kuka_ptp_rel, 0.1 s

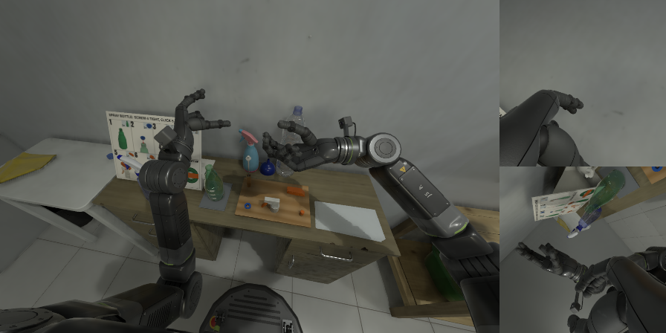R joints 50 41 -40 113 -52 48 -58, 409 -9 394, -10 80 59, 4 60 -80, 32, tips 15 24 124, 24 71 125, 6 70 125, -10 40 67, -21 39 59. L joints 19 -4 1 135 6 -50 63, 512 161 386, 78 -63 -5, -60 -71 -38, 96, tips 15 12 123, 23 -106 124, 6 -106 125, -10 -40 66, -21 -40 60. Torso joints 271. Base. Head 7 44. Camera 102 9 611, 68 9 -73, 12 -99 -1

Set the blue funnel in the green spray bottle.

R: PTP_REL {A1 -3.46, A2 -1.75, A3 0.20, A4 0.38, A5 3.09, A6 -4.44, A7 2.79}
L: PTP_REL {A1 0.27, A2 -0.02, A3 0.01, A4 0.10, A5 -0.04, A6 -0.31, A7 0.03}
SET_torso({t1 -1.3})
